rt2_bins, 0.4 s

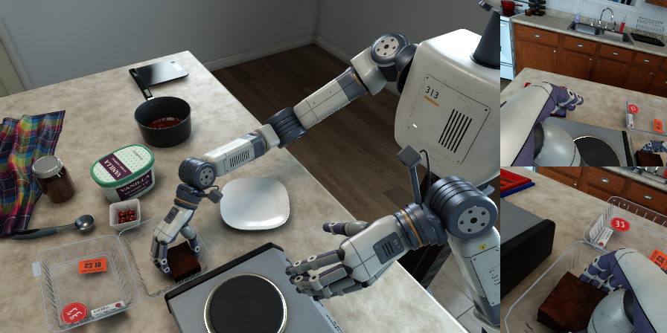R 745 -146 27, 6 41 -91, 98 15 14, 61, tips 15 5 124, 21 83 126, 4 80 125, -12 79 122, -31 89 109. L 584 121 310, 37 -67 -65, -91 -41 -10, 96, tips 15 12 123, 21 -106 124, 4 -106 125, -13 -107 122, -28 -104 102. Base. Camera 838 360 815, -36 -63 -69, -87 50 0

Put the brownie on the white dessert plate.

0 128 128 128 128 128 128 108 126 122 129 128 128 128 128 128 128 128 127 128 130 121 129 128 128 128 128 128 128 0 128 128 128 128 128 128 128 128 128 128 128 128 128 128 128 128 128 128
